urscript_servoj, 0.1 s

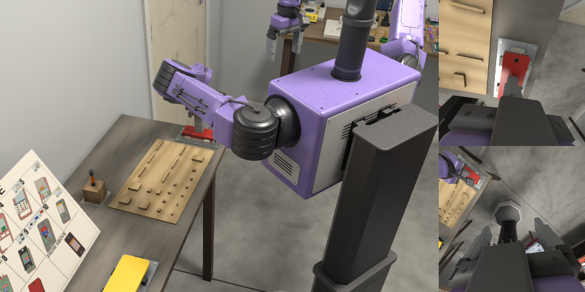R joints 144 42 60 116 97 102 -150, 402 -139 356, 0 0 -100, 0 -100 0, 94. L joints 93 10 57 66 87 73 -111, 573 61 44, 0 0 -100, 63 -78 0, 0. Torso joints 835. Base. Camera -523 771 962, 64 -47 -61, -57 -82 3
servoj([2.5114, 0.7325, 1.0535, 2.0183, 1.6925, 1.7728, -2.6228]) # right
rq_move(0) # right
servoj([1.6294, 0.1816, 0.9924, 1.1574, 1.5237, 1.2770, -1.9363]) # left
rq_move(255) # left
set_torso([0.835])
set_base([0.000, 0.000, 0.0000])

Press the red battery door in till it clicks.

servoj([2.5159, 0.7344, 1.0549, 2.0203, 1.6936, 1.7765, -2.6238]) # right
servoj([1.7071, 0.2007, 0.9800, 1.2236, 1.5553, 1.2979, -1.9252]) # left
set_base([0.000, 0.000, 0.0003])
